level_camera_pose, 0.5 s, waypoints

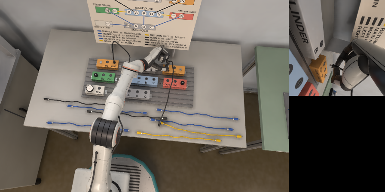R 147 1139 597, 86 50 -8, 10 0 100, 0, tips 24 53 155, 26 80 156, 9 65 87, -15 62 78, -32 60 71. Base. Camera 1230, 0 95 32, 100 0 0
R537785399586550492510500600000t500500500i500500500m500500500r500500500l500500500 B500500500

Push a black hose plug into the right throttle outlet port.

Rt501511495i502489494
